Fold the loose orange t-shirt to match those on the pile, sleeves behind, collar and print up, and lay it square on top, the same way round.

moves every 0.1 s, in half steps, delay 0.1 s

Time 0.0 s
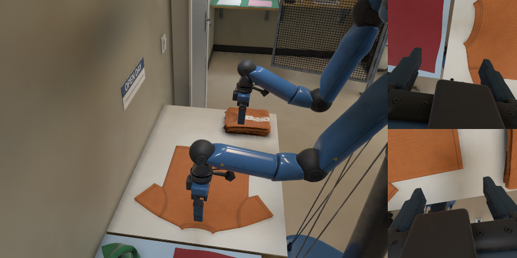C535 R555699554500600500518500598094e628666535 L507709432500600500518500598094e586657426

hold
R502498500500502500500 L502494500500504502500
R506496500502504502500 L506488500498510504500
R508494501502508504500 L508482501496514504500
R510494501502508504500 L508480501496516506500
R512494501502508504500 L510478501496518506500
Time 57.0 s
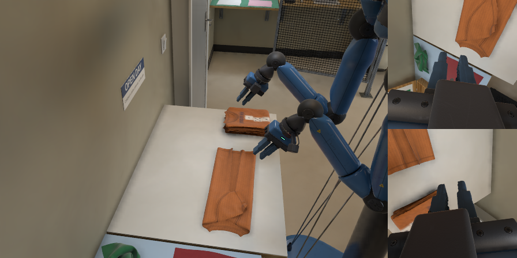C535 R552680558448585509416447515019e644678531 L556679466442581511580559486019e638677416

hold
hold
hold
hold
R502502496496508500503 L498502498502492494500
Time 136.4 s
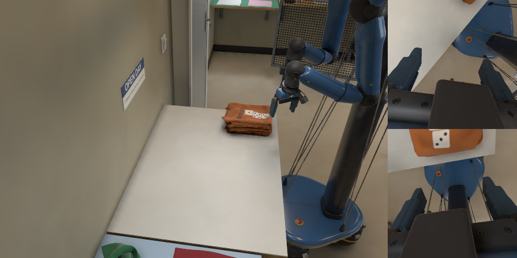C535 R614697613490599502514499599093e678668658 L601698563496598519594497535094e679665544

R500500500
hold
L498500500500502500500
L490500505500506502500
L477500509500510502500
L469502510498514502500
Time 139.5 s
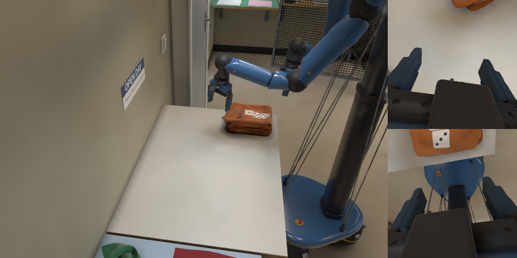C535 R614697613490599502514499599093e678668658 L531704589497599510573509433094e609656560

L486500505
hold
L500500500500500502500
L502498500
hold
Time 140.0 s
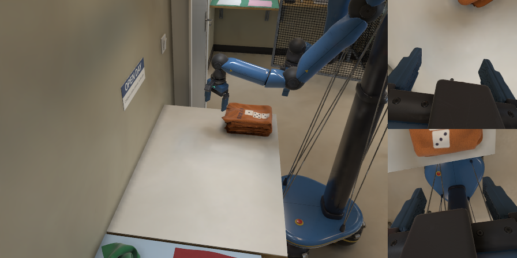C535 R614697613490599502514499599093e678668658 L528704590496599510570510430094e606654561

hold
hold
hold
hold
L500500500
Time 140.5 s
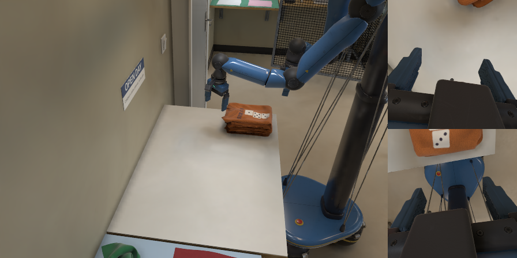C535 R614697613490599502514499599093e678668658 L528704590496599510570510430094e606654561

hold
hold
hold
hold
hold
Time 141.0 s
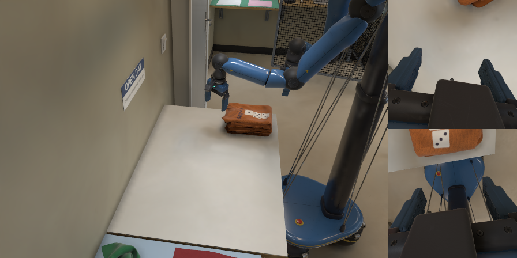C535 R614697613490599502514499599093e678668658 L528704590496599510570510430094e606654561

done
